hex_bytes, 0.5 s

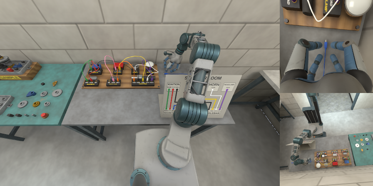R 245 619 664, -24 97 -2, 62 17 77, 43, tips 0 -31 157, 31 0 157, 0 31 157, -31 0 157. Base. Head 2 56. Camera 1535, 0 83 55, 100 0 0

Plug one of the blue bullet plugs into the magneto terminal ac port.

7EB82185F81B805821BD180081A8007E68008008007E6800820800800800800800800800
